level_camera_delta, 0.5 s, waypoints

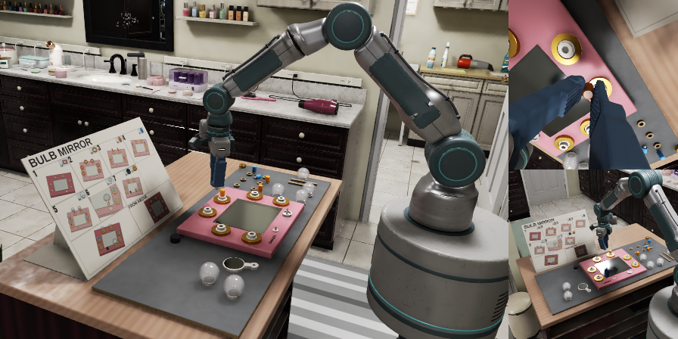R -80 499 1155, -1 100 4, -26 -4 97, 13. Base. Camera 609, 2 37 93, 100 -6 0

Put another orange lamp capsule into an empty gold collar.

R480527445500503501495 B500500500
